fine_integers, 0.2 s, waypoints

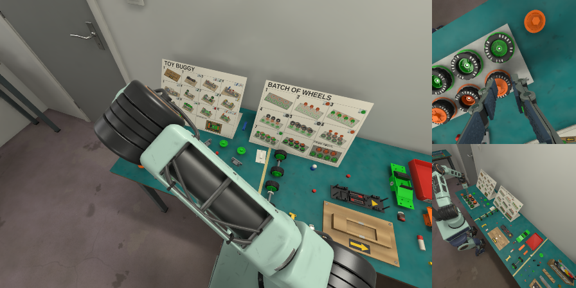R 322 517 83, -1 1 -100, 19 98 1, 27. Base. Camera -13 160 767, 53 20 -82, 35 -94 0
32181,51727,8286,-3034,-31190,-156,2705,0,0,0

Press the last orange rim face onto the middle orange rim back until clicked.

29569,55552,8686,-1673,-31327,-28,2705,-1,-6,0
